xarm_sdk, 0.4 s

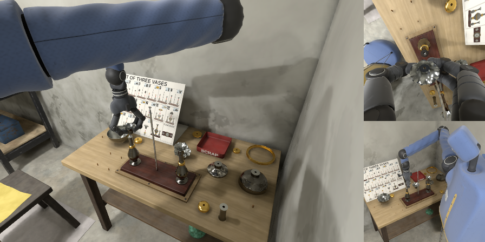R 377 -641 952, -6 -3 -100, 3 -100 3, 16, tips 0 -23 158, 15 15 160, -15 17 160. Base. Camera -375 -378 1493, 67 -50 -54, -61 -79 -2
arm.set_servo_cartesian([377.5, -641.4, 952.5, 178.4, 3.4, 1.9])
arm.set_gripper_position(89)
arm.move_thumb(0.0, -22.5, 158.0)
arm.move_index(15.2, 14.7, 159.5)
arm.move_middle(-15.2, 17.1, 159.9)
base.move(0.0, 0.0, 0.0)

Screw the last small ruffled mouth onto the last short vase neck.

arm.set_servo_cartesian([394.7, -641.6, 938.1, 178.2, 2.6, 13.8])
arm.set_gripper_position(7)
arm.move_thumb(0.0, -15.9, 155.2)
arm.move_index(15.2, 10.8, 157.6)
arm.move_middle(-15.2, 9.3, 156.2)
base.move(0.1, 0.1, 0.0)
